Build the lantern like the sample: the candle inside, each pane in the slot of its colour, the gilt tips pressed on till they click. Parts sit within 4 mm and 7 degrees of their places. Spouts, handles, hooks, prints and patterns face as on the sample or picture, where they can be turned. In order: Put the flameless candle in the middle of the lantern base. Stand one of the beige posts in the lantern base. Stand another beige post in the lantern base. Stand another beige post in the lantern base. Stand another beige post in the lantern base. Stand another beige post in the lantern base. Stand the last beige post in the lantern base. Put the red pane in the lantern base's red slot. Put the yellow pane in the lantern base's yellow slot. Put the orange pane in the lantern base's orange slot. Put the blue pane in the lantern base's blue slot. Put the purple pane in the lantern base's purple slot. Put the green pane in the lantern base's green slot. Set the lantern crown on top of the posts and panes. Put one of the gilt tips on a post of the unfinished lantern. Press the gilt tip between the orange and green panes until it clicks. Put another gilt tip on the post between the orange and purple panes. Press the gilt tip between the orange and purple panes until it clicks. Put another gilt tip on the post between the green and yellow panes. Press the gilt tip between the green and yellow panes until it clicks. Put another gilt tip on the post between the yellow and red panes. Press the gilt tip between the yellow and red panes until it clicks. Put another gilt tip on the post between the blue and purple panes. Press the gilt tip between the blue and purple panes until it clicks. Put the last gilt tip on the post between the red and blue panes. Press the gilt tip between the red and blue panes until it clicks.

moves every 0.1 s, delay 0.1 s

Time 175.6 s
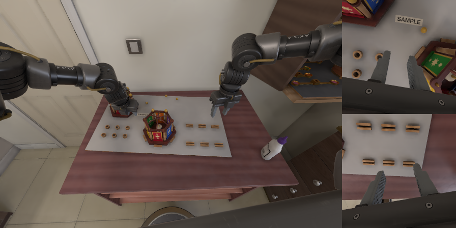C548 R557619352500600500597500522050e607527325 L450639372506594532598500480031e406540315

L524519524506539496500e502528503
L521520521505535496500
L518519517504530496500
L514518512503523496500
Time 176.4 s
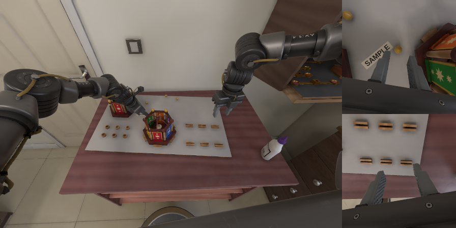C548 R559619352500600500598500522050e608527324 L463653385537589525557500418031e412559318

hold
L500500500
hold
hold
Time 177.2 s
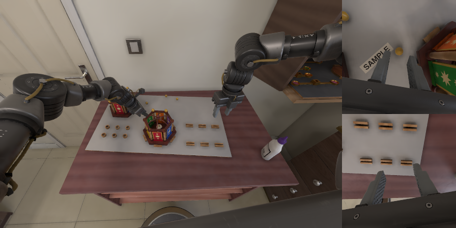C548 R559619352500600500598500522050e609527324 L464656386538589525556500417031e414562318

L508517505
L507515504
L504510503
L502507502
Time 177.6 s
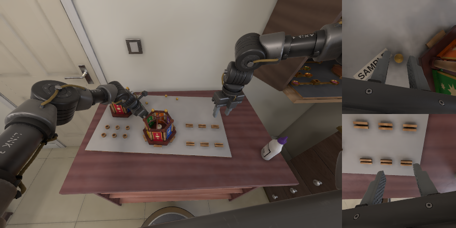C548 R559619351500600500598500522050e608527324 L467662387538589525556500417031e419567319

hold
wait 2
L500500500500500500469
hold
hold
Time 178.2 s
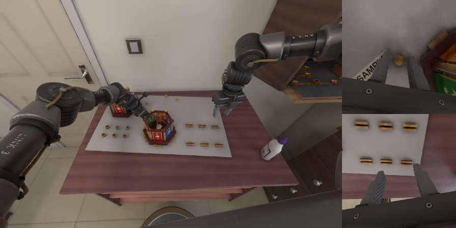C548 R559619352500600500598500522050e608527324 L467663388538589525556500417031e421569319

L500500499
hold
hold
L500498500
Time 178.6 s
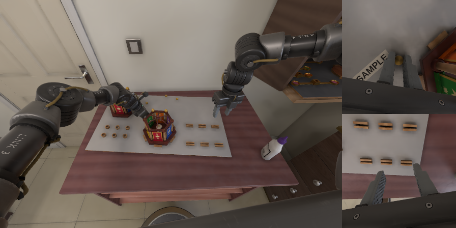C548 R559619352500600500598500522050e608527324 L467663388538589525556500417015e421569319

L500494500
L500485500
L500475499
L500464498
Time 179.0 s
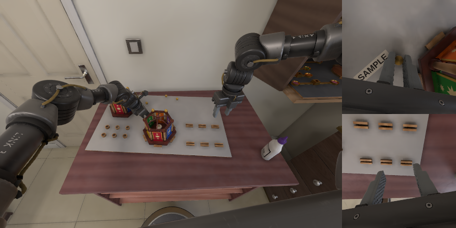C548 R559619351500600500598500522050e608527324 L467660388538589525556500417015e420567319

L500455496
L500448493
L500446488
L500447482
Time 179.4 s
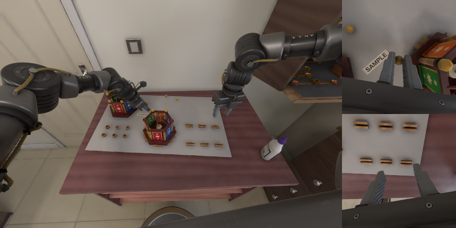C548 R559619352500600500598500522050e609527324 L467643386538589526556500417015e414555319

L500452474
L501462466
L501473459
L501487459
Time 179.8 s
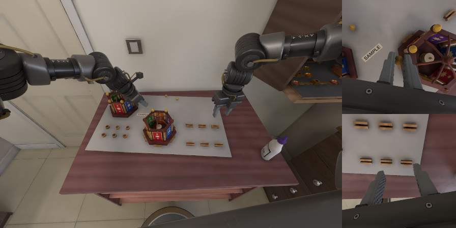C548 R559619352500600500598500522050e608527324 L467625376538589526556500417015e404540315

L501500462e482493491
L501511471e488502495
L500519481e495507499
L500521490e497513501
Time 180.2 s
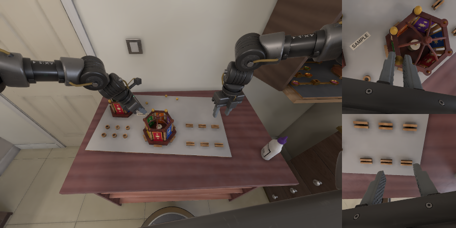C548 R559619352500600500598500522050e609527325 L468626363538589526556500417015e397536311

L500516496e500511502
L500509499
hold
L500501500
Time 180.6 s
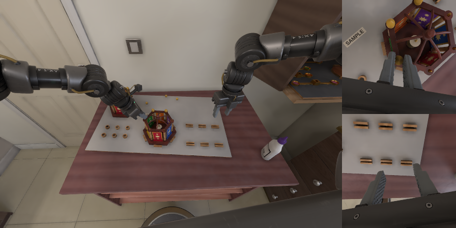C548 R559619351500600500598500522050e609527324 L468631361538589525556500417015e396540311

hold
hold
L500501500
L499502500
L499504500
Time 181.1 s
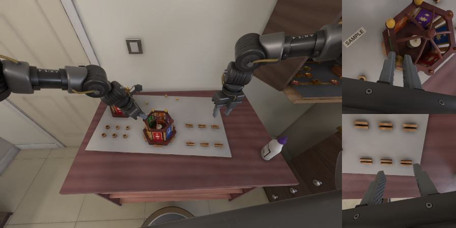C548 R559619352500600500598500522050e608527324 L468632361538589525556500417015e396540312

L499505500
L500506500
L500506500
L500505500
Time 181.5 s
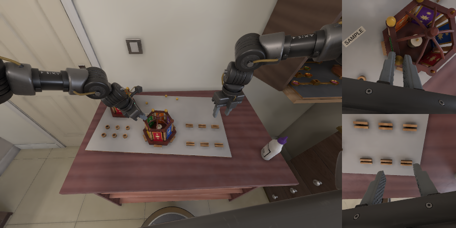C548 R559619352500600500598500522050e609527325 L468634361538589525556500417015e396542312

L500505500
L500506500
L500506500
L500507499
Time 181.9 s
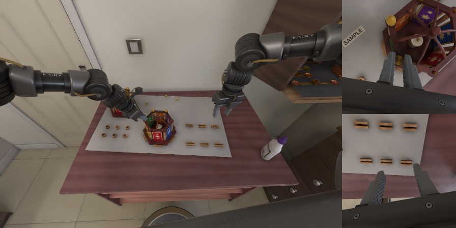C548 R559619352500600500598500522050e608527325 L468635361538589525556500417015e396543312

L500500500
hold
hold
hold
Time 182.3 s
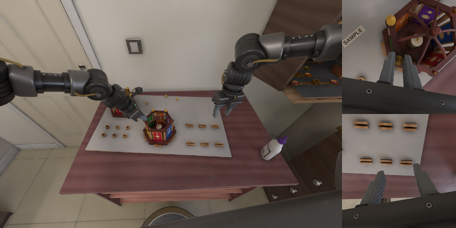C548 R559619351500600500598500522050e608527324 L468635361538589525556500417015e396543312

hold
hold
L499500499500500500510
L499500499500500500509
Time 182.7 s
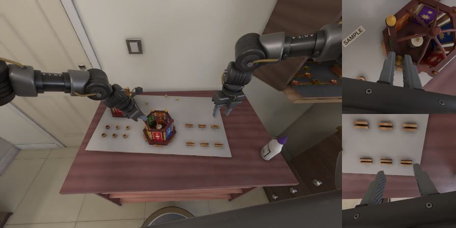C548 R559619352500600500598500522050e609527325 L468635361538589525556500417015e396543312

hold
hold
L500498500
L500494500
L500488500499500501500
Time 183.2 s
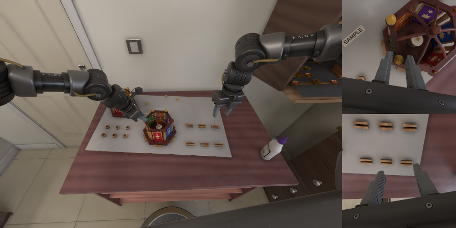C548 R559619352500600500598500522050e609527325 L467635361538589525556500417024e396543312

L500481500498500503500
L500479500496500506500
L500483500494500509500
L500492499491500513500
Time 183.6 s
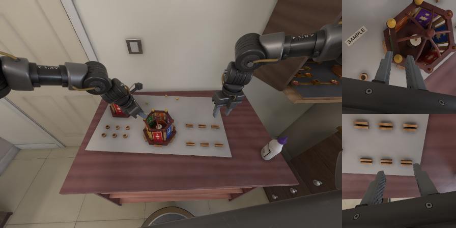C548 R559619352500600500598500522050e609527324 L467629361535591523556500417024e398538312

L500502499490500515500
L500507499489500516500
L499509499490500515500
L499508499491500513500
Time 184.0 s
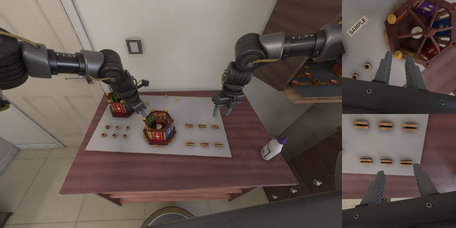C548 R559619352500600500598500522050e608527325 L467628361517598511556500417024e413532316

L499506499493500510500
L499505499495500508500
L499503500497500505500
L499502500498500503500
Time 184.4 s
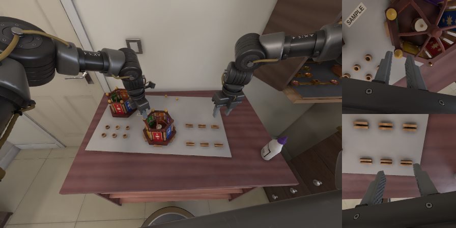C548 R559619352500600500598500522050e608527325 L467630360503600501556499417024e426533318

hold
L500500499
hold
L500500499500500500476
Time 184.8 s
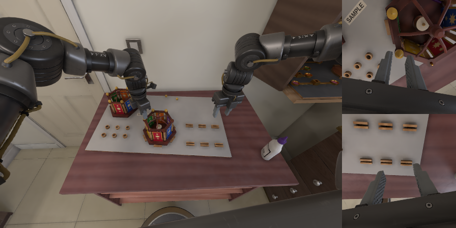C548 R559619352500600500598500522050e608527324 L467631360500600499556499417024e429533319

hold
L500500500
hold
hold
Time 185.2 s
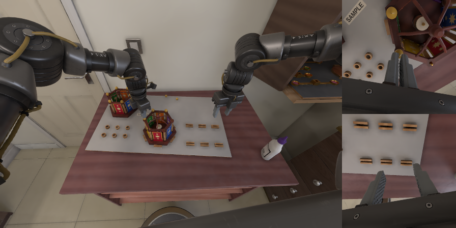C548 R559619352500600500598500522050e608527324 L467631360500600499556499417000e429533319

hold
L500502500
L500507500
L500511500
L500513499
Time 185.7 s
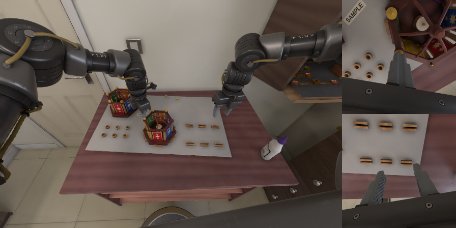C548 R559619352500600500598500522050e608527325 L467632360500600499556499417000e429534319

L499517499
L499519500
L498521501
hold
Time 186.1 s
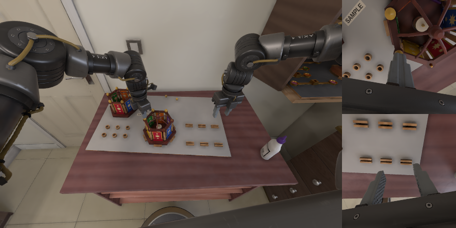C548 R559619352500600501598500522050e608527326 L467633362500600501556500417000e429535321

hold
hold
L498516500
L498511500
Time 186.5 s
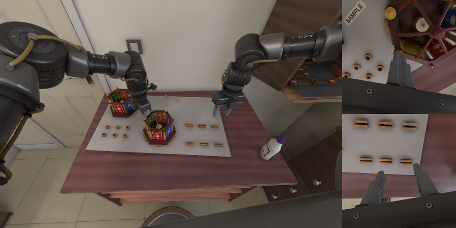C548 R559619352500600501598500522050e608527326 L467633362500600501556500417000e429535321

L498502500
L498491500
L499478500
L500468500
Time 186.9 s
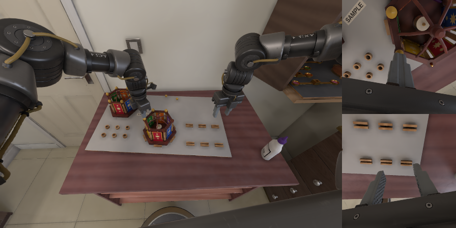C549 R559619351500600500598500522050e609527324 L467631360500600499556499417000e429534318

L501468499
L500475499500500500530
L500483500
L499490501500500500500
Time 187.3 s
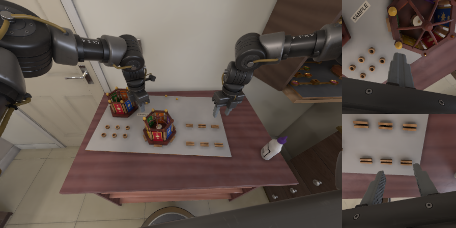C548 R559619352500600500598500522050e608527325 L467620360500600500556500417000e428526317

hold
L500498500
hold
hold
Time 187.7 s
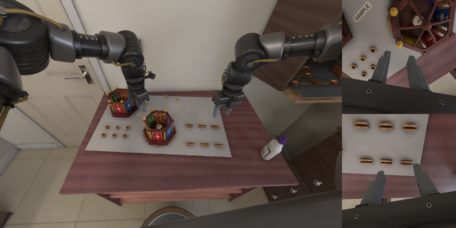C548 R559619352500600500598500522050e609527324 L467618360500600500556499417030e428524316

hold
hold
hold
hold
L500500499 B500500501
